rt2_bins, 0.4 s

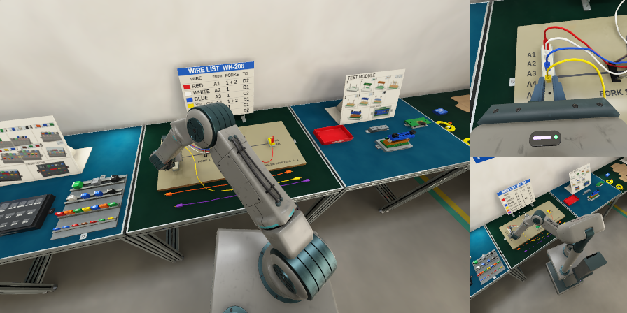R 542 487 912, 65 16 -74, 23 -97 0, 15. Base. Camera -1 153 1605, 62 2 -78, 3 -100 0

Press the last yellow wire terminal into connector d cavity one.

0 120 126 140 128 128 128 211 128 128 128
